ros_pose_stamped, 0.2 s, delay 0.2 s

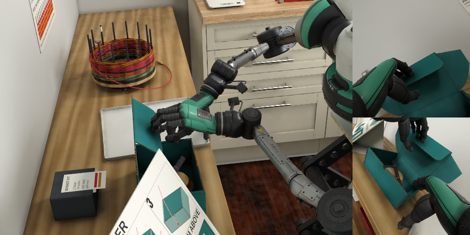R 500 -101 84, 22 25 -94, 81 48 32, 96, tips 15 -12 123, 21 106 124, 4 106 125, -12 107 122, -28 104 102. L 583 34 201, 82 -14 -55, -56 -2 -83, 41, tips 15 -20 124, 21 -74 125, 5 -78 125, -12 -76 122, -27 -76 109. Base. Camera 607 1091 856, -5 -86 -51, -99 9 -6
right_pose: {position: {x: 0.4997, y: -0.1006, z: 0.0844}, orientation: {x: 0.480, y: 0.861, z: 0.166, w: 0.035}}
right_gripper: {position: 0.0960}
right_thumb: {thumb_x: 0.0151, thumb_y: -0.0119, thumb_z: 0.1230}
right_index: {index_x: 0.0207, index_y: 0.1062, index_z: 0.1238}
right_middle: {middle_x: 0.0041, middle_y: 0.1061, middle_z: 0.1253}
right_ring: {ring_x: -0.0124, ring_y: 0.1065, ring_z: 0.1219}
right_little: {little_x: -0.0282, little_y: 0.1041, little_z: 0.1024}
left_pose: {position: {x: 0.5830, y: 0.0335, z: 0.2011}, orientation: {x: -0.605, y: 0.639, z: -0.380, w: 0.285}}
left_gripper: {position: 0.0413}
left_thumb: {thumb_x: 0.0154, thumb_y: -0.0198, thumb_z: 0.1241}
left_index: {index_x: 0.0211, index_y: -0.0736, index_z: 0.1253}
left_middle: {middle_x: 0.0048, middle_y: -0.0785, middle_z: 0.1250}
left_ring: {ring_x: -0.0122, ring_y: -0.0758, ring_z: 0.1220}
left_little: {little_x: -0.0274, little_y: -0.0759, little_z: 0.1093}
base: {forward: 0.0000, left: 0.0000, turn_left: 0.000}

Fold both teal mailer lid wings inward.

right_pose: {position: {x: 0.4998, y: -0.1017, z: 0.0920}, orientation: {x: 0.481, y: 0.861, z: 0.163, w: 0.031}}
right_gripper: {position: 0.0824}
right_thumb: {thumb_x: 0.0151, thumb_y: 0.0016, thumb_z: 0.1241}
right_index: {index_x: 0.0207, index_y: 0.0921, index_z: 0.1248}
right_middle: {middle_x: 0.0041, middle_y: 0.0966, middle_z: 0.1253}
right_ring: {ring_x: -0.0124, ring_y: 0.0980, ring_z: 0.1219}
right_little: {little_x: -0.0277, little_y: 0.0976, little_z: 0.1054}
left_pose: {position: {x: 0.5762, y: 0.0339, z: 0.2105}, orientation: {x: -0.608, y: 0.641, z: -0.376, w: 0.280}}
left_gripper: {position: 0.0384}
left_thumb: {thumb_x: 0.0155, thumb_y: -0.0194, thumb_z: 0.1248}
left_index: {index_x: 0.0213, index_y: -0.0741, index_z: 0.1249}
left_middle: {middle_x: 0.0037, middle_y: -0.0714, middle_z: 0.1252}
left_ring: {ring_x: -0.0122, ring_y: -0.0720, ring_z: 0.1211}
